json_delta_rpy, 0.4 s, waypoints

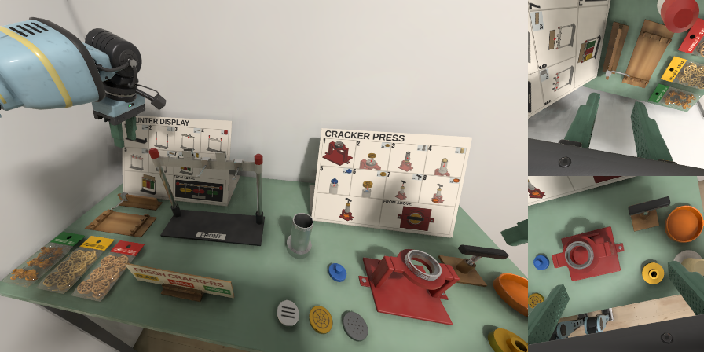R 431 -363 272, 31 0 -95, -1 -100 0, 110. L 620 467 272, 0 34 -94, -100 -3 -2, 36. Base. Camera 212 15 493, 80 13 -59, 17 -99 0

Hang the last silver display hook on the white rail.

{"right": {"position": {"x": 0.0, "y": 0.1, "z": 0.1}}, "left": {"position": {"x": 5.0, "y": 96.6, "z": -130.6}, "rotation": {"roll": 0.1, "pitch": -0.6, "yaw": -0.6}}, "base": {"forward": 0.0, "left": 0.2, "turn_left": 0.0}}
